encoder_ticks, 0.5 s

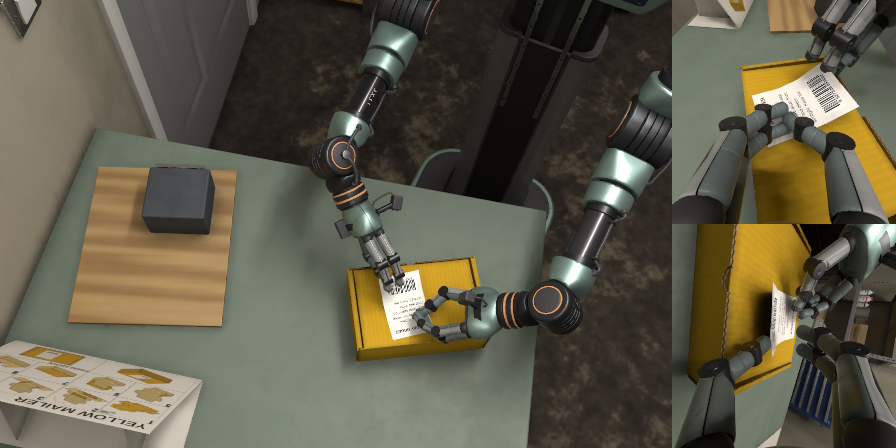R joints 2 1 82 -124 58 105, 531 -87 117, 48 69 -54, 31 44 84, 27, tips 0 -22 146, 12 21 147, -12 21 147. L joints 20 -6 55 52 -65 -1, 560 -2 98, 23 -78 -58, -96 -28 0, 0, tips 0 7 144, 12 -3 146, -12 -1 143. Torso joints 881. Base. Camera 994 21 1278, -40 -18 -90, -44 90 1
2067,2065,2977,642,2706,3238,27,0,-22,146,12,21,147,-12,21,147,2281,1979,2669,2635,1303,2032,0,0,7,144,12,-3,146,-12,-1,143,881,0,0,2048

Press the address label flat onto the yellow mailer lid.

2071,2064,2967,644,2702,3233,15,0,-16,145,12,16,146,-12,16,146,2283,1981,2654,2633,1309,2025,0,0,7,144,12,-3,146,-12,-6,146,881,0,0,2048
